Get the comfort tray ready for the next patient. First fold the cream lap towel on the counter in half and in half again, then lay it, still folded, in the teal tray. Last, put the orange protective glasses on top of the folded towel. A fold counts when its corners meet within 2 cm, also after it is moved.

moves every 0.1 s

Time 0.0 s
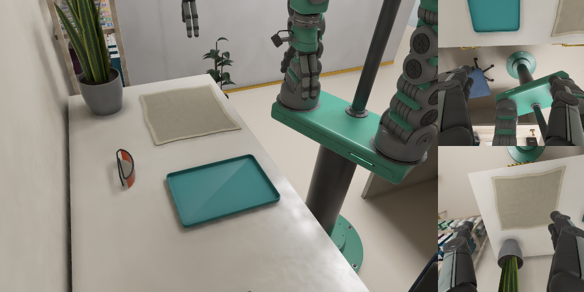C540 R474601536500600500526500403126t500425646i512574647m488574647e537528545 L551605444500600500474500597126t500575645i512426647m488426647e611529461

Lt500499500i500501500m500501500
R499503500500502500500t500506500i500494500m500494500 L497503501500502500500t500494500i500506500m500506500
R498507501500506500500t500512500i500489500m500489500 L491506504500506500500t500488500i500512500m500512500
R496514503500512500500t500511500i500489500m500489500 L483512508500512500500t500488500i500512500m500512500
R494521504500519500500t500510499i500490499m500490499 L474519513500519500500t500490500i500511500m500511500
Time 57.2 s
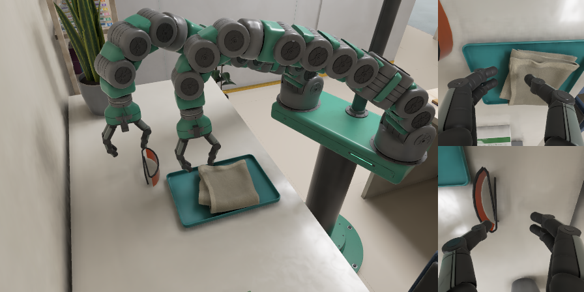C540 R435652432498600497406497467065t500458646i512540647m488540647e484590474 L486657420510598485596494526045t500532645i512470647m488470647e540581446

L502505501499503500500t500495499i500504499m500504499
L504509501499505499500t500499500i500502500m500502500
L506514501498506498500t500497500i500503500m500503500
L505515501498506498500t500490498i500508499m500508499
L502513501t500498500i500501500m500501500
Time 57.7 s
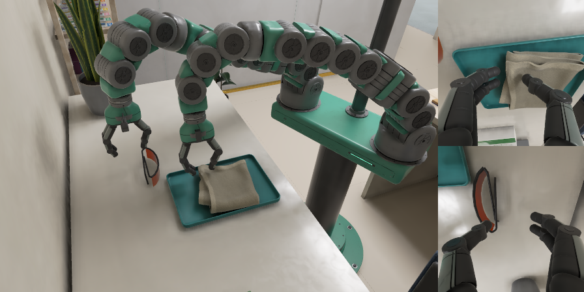C540 R435652432498600497406497467065t500458646i512540647m488540647e484590473 L488662421510598481598493518034t500525645i512475646m488475646e541581448

L502512501t500502500
L501511500500501500500
L500508500t500503501
L499505500
hold
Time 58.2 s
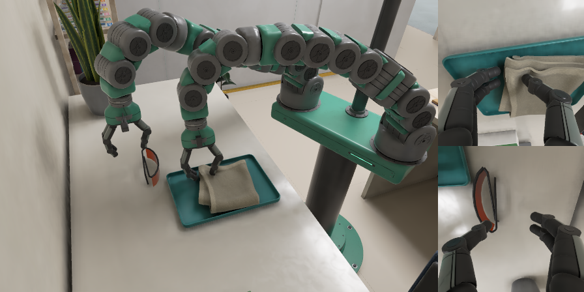C540 R435652432498600497406497467065t500458646i512540647m488540647e484590473 L489667421510598481598493517035t500527645i512474646m488474646e541582448

L500501500
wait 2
Lt500498500i500502500m500502500
Lt500495500i500504500m500504500
Li500504500
Lt500495500i500504500m500504500
Lt500495500i500504500m500504500
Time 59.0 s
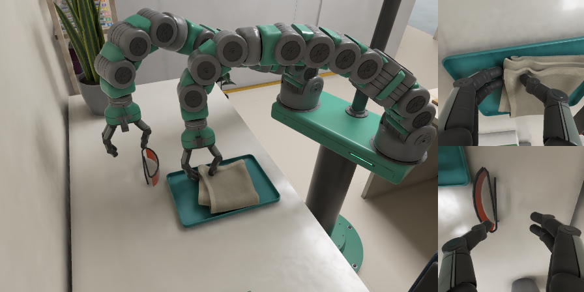C540 R435652432498600497406497467065t500458646i512540647m488540647e484590473 L489667421510598481598493517028t500523645i512478646m488478646e541582448

Lt500495500i500504500m500504500
Lt500495500i500504500m500504500
Lt500495500i500504500m500504500
Lt500495500i500504500m500504500
Lt500495500i500504500m500504500
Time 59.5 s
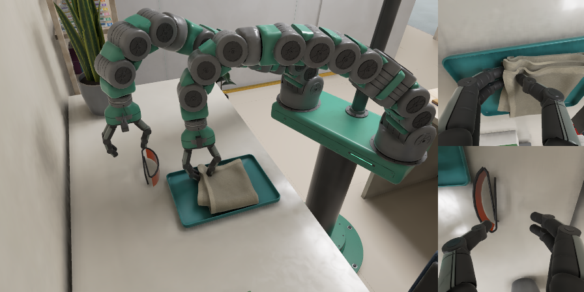C540 R435652432498600497406497467065t500458646i512540647m488540647e484590473 L489667421510598481598493517016t500517646i512483646m488483646e541582448

Lt500495500i500505500m500504500
Lt500494500i500505500m500504500
Lt500494499i500505500m500505500
Lt500498499i500505500m500505500
Li500506500m500506500
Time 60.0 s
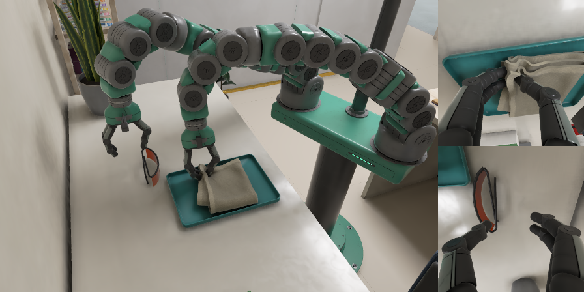C540 R435652432498600497406497467065t500458646i512540647m488540647e484590473 L489667421510598481598493517010t500514646i512488647m488487647e541582448

Li500507499m500506499
Li500507499m500507499
Li500507499m500507499
Li500507499m500507499
Lt500497499i500507499m500508499
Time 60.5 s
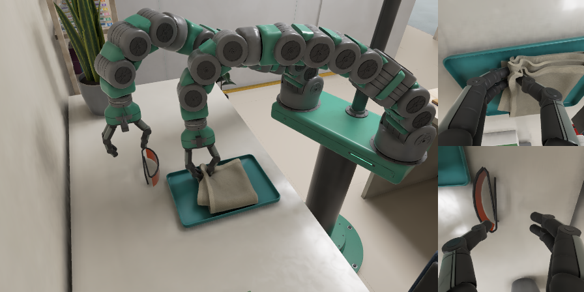C540 R435652432498600497406497467065t500458646i512540647m488540647e484590474 L489667421510598481598493517007t500516647i512493648m488491648e541582448

Lt500497499i500502499m500508499
Li500504498m500504498
Lt500487495i500510495m500509495
Lt500479491i500516493m500515492
Lt500474487i500521490m500520490
hold
Li500519490
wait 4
L500499500500500501500
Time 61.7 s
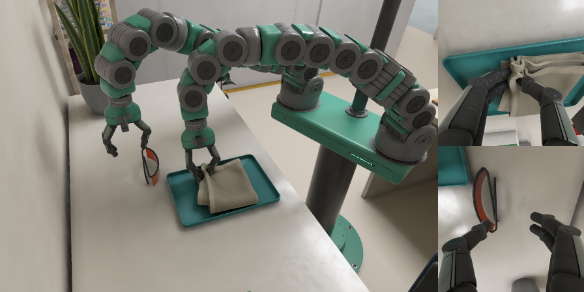C540 R435652432498600497406497467065t500458646i512540647m488540647e484590473 L489667421510598481598493517003t500515646i512495647m488495647e541582448

L501497500500500502500
L502494499500500503500
L503491499500500505500
L504489499501500507500
L505488499501500509500
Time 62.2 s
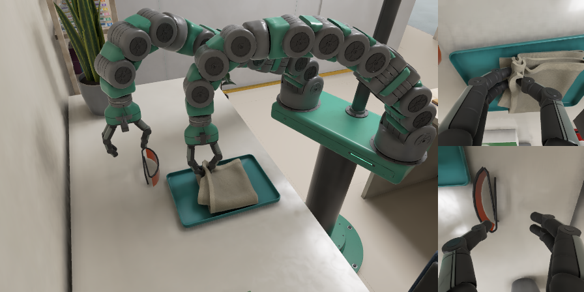C540 R435652432498600497406497467065t500458646i512540647m488540647e484590473 L489663420503598481599501517003t500515646i512495647m488495647e546576448

L507489498500500510500
L508489498500500511500
L506492498500500509500
L503494499500500507500
L502498500
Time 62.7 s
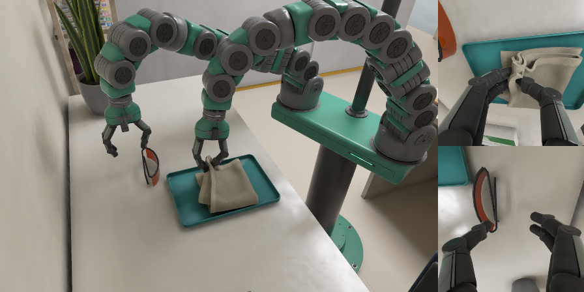C540 R435652432498600497406497467065t500458646i512540647m488540647e484590473 L492659420487597481597517517003t500514645i512495647m488494647e558566448

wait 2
L500500500
Lt500477489i500518491
Lt500487494i500508495m500508495
Lt500505499i500488499m500488499
Lt500518500i500481499m500476499
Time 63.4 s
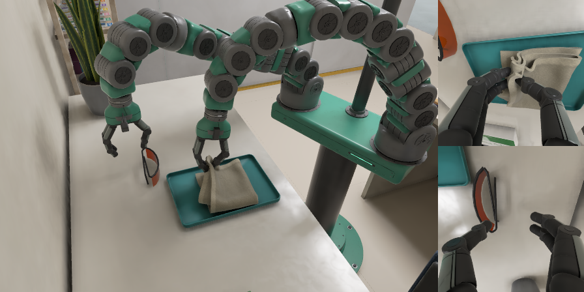C540 R435652432498600497406497467065t500458646i512540647m488540647e484590473 L492659420486597481597517517006t500515645i512492647m488492647e559566448

Lt500521500i500474499
Lt500518501i500477500m500479500
Lt500507500i500487500m500490500
Li500496500
Lt500499500m500499500
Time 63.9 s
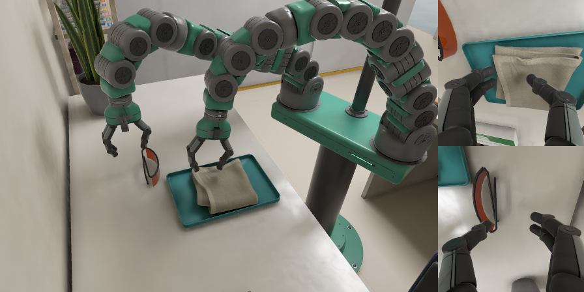C540 R435652432498600497406497467065t500458646i512540647m488540647e484590473 L492658420486597481597517517051t500535646i512466646m488467647e559566448

L499500499
L498499499
L496496501
L494494502
L494494503
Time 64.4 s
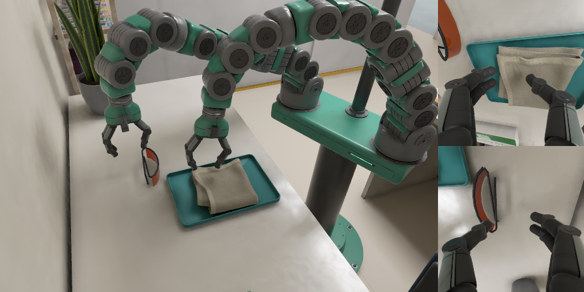C540 R435652432498600497406497467065t500458646i512540647m488540647e484590474 L491657420486597481597518517050t500534646i512467646m488467647e558566448

L496495503
L498497502
L500499501
hold
hold
L504496496
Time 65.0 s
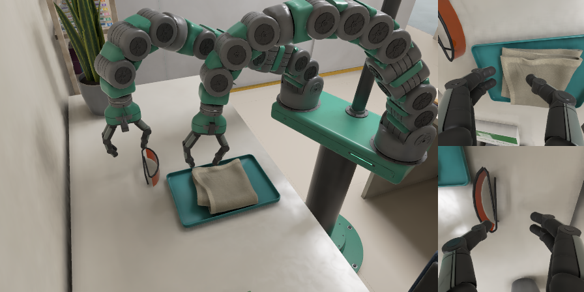C540 R435652432498600497406497467065t500458646i512540647m488540647e484590473 L489655421486597481597517517050t500534646i512467646m488467647e557566448

L510490491
L519482485
L529477480501499500500
L540475477502496499500
L548478477503494498500
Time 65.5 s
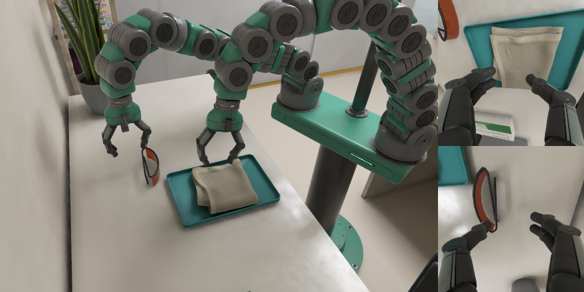C540 R435652432498600497406497467065t500458646i512540647m488540647e484590473 L502646412486597482597517519050t500534646i512467646m488467647e569557443

L556482478504492498500
L561484481505490497500
R502500499 L563485481505489497500
R506501499 L564485481505489497500
R511501499501501500500 L563485480505490497500e549484480
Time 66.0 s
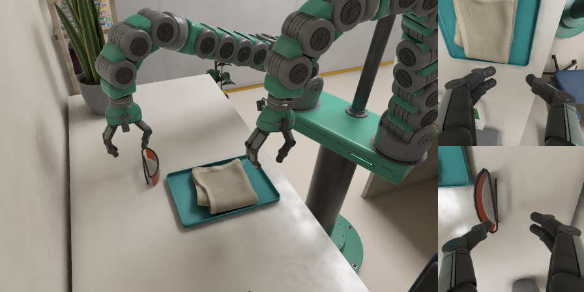C540 R436653431498600497406497467065t500458646i512540647m488540647e485589474 L534638402492599488592512536050t500534646i512467646m488467647e594545434

R515502499501502499500 L563485480505490496500
R518503498501502499500 L564486480505489496500
R518502498501502499500 L563485480505489497500
R518502498501502499500 L561486480505490497500
R516503499501502499500 L556486482504491497500
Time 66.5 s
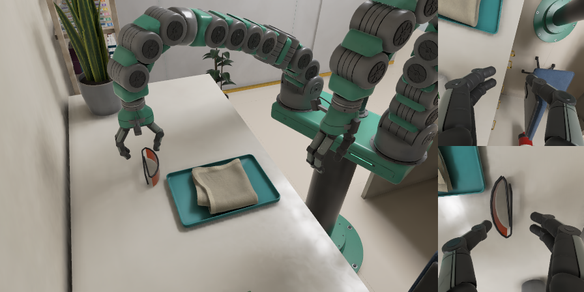C540 R445654431499600499405499470065t500458646i512540647m488540647e493581473 L567630392497600496584505553050t500534646i512467646m488467647e620539426

R513501499 L543490486503493497500
R508500499 L528494491503495497500
R503500499 L514497495
R501501500
hold
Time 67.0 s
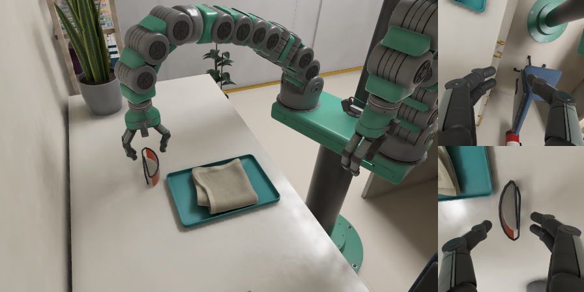C540 R449654430500600500404500471065t500458646i512540647m488540647e496578473 L581627388500600500580500560050t500534646i512467646m488467647e630537423

hold
R500504500
R501510500
R501517500
R501521499500501500500
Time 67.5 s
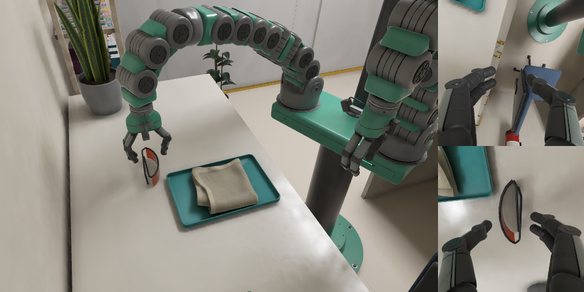C540 R449658430500600500404500471065t500458646i512540647m488540647e496579472 L581627388500600500580500560050t500534646i512467646m488467647e629537423

R500521499
R500518500500500500500
R500513500
R500508500
hold
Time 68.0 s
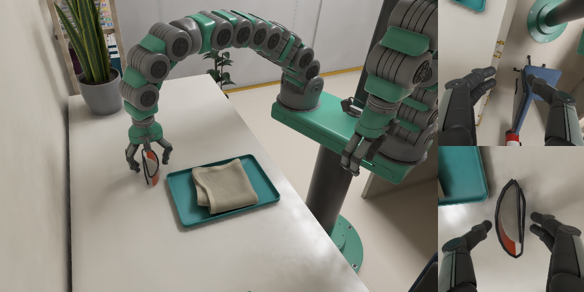C540 R450666430500600500404500472065t500458646i512540647m488540647e495583471 L581627388500600500580500560050t500534646i512467646m488467647e629537423

hold
hold
Rt500505500i500495500m500495500
hold
Rt500505500i500495500m500495500
Rt500505500i500495500m500495500
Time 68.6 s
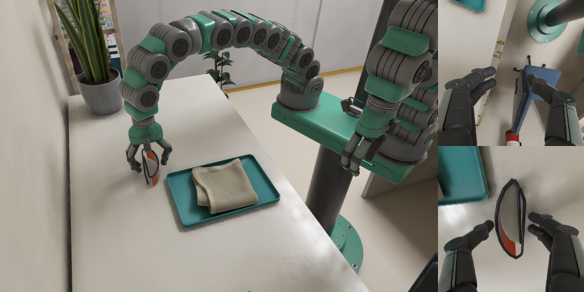C540 R450667430500600500404500472057t500463646i512536647m488536647e495582471 L581627388500600500580500560050t500534646i512467646m488467647e629537423

Rt500505500i500495500m500495500
Rt500505500i500495500m500495500
Rt500505500i500495500m500495500
Rt500506500i500494500m500495500
Rt500506500i500494500m500495500
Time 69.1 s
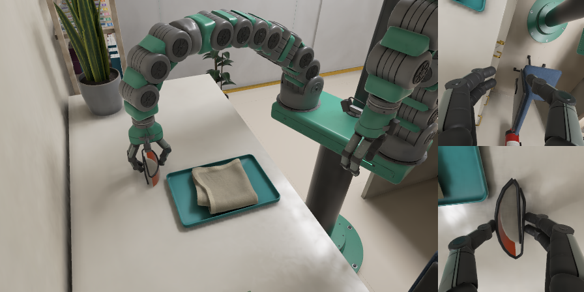C540 R450667430500600500404500472043t500470646i512530647m488530647e495582471 L581627388500600500580500560050t500534646i512467646m488467647e629537423

Rt500501500i500499500m500499500
Rt500504499i500497499m500498499
Rt500507498i500495499m500495499
Rt500510497i500493498m500493498
Ri500493498
Rt500510497i500492498m500492498
Rt500509498
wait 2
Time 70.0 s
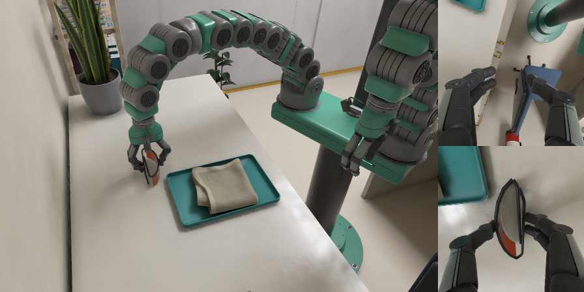C540 R450667430500600500404500472040t500471645i512529647m488529646e495582471 L581627388500600500580500560050t500534646i512467646m488467647e629537423

R500495500
R501488500
R506479498
R512473496
R524472492
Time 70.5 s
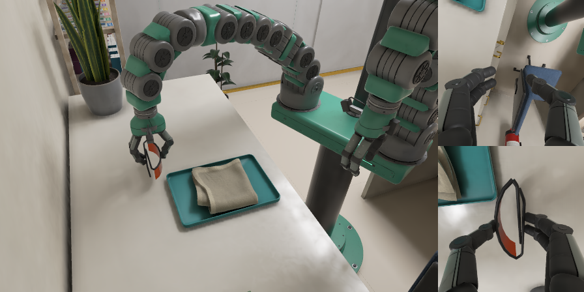C540 R453657429500600500404500472040t500471645i512528647m488529646e498578472 L581627388500600500580500560050t500534646i512467646m488467647e629537423

R535476488
R544483486500499500500
R547490485500498500500
R549495483500498499500
R550497484500498499500
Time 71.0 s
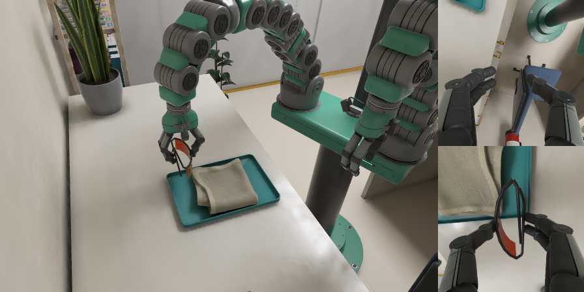C540 R477651421500600500405500470040t500471645i512528647m488529646e516567469 L581627388500600500580500560050t500534646i512467646m488467647e629537423

R550499484
R549500485501498500500
R545502485
R539507486
R530514490
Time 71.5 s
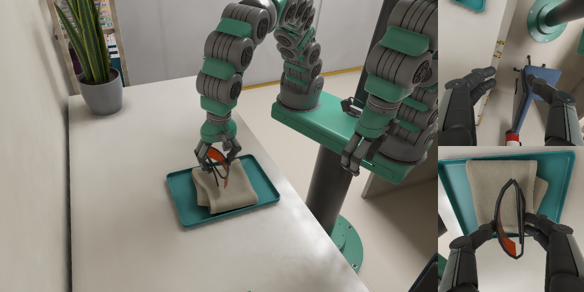C540 R501653413499600500405499467040t500471645i512528647m488529646e534563463 L581627388500600500580500560050t500534646i512467646m488467647e629537423

R521517494500499499500
R512516496
R505514498
R501510499
R500507500
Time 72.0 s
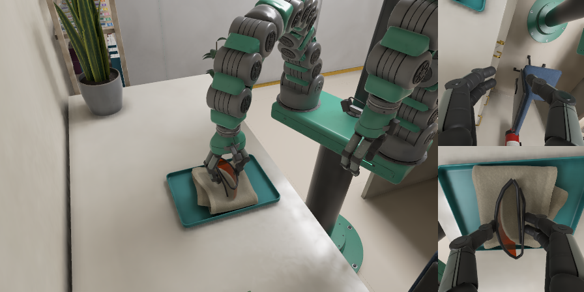C540 R505660412500600500406500467040t500471645i512528647m488529646e538566461 L581627388500600500580500560050t500534646i512467646m488467647e629537423

hold
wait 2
Rt500505499i500496499m500496499
Rt500501500i500499500m500499500
Rt500499500i500501500m500501500
Rt500498500i500502500m500502500
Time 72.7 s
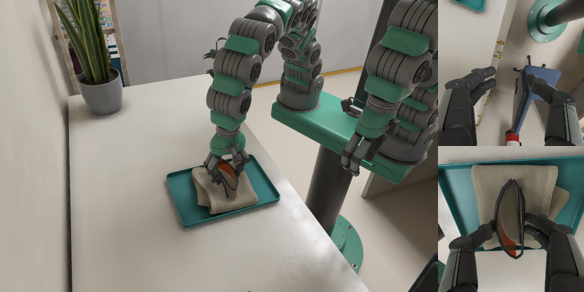C540 R505661412500600500406500467043t500470646i512530647m488530646e538566460 L581627388500600500580500560050t500534646i512467646m488467647e629537423

Rt500498500i500503500m500503500
Rt500497500i500503500m500503500
Rt500495500i500504500m500504500
hold
hold
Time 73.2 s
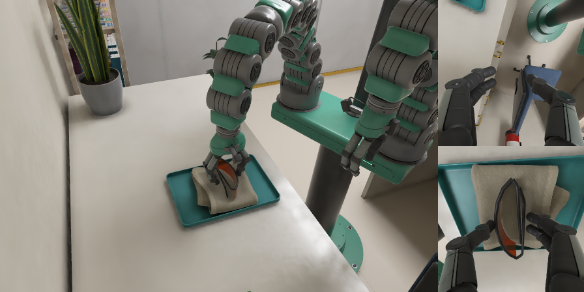C540 R505661412500600500406500467053t500464646i512534647m488534646e538566460 L581627388500600500580500560050t500534646i512467646m488467647e629537423

hold
R500498500
R500493500
R500486501
R501478501
R503472504
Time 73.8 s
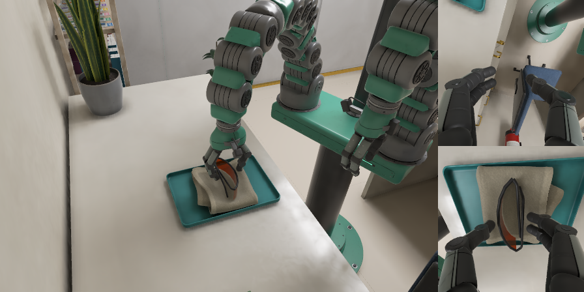C540 R506655412500600500406500467053t500464646i512534647m488535646e538563462 L581627388500600500580500560050t500534646i512467646m488467647e629537423

R506469510
R511468519
R516469527
R519470532
R520469535
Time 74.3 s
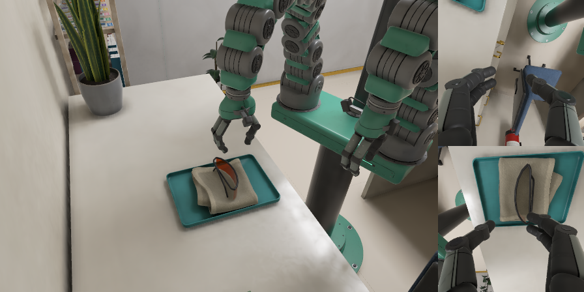C540 R512639423500600500406500467053t500464646i512534647m488535646e547551473 L581627388500600500580500560050t500534646i512467646m488467647e629537423

R520470535
R520472534
R516477527
R511483519
R506491511
